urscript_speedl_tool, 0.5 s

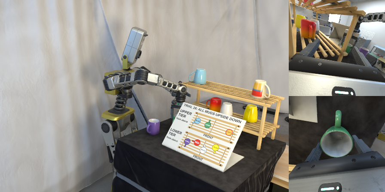R 261 696 1821, 0 100 0, -92 0 39, 89. L 319 620 2105, 22 -11 -97, -97 -5 -22, 100. Base. Camera 784, 1 29 96, 100 -3 0

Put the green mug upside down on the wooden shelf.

speedl(in_tool([0.000, 0.000, -0.027, 0.00, 0.00, 0.00]), a=5) # right
rq_move(82) # right
speedl(in_tool([0.000, 0.000, 0.000, 0.00, 0.00, 0.00]), a=5) # left
rq_move(24) # left
set_base([0.000, 0.000, 0.000])
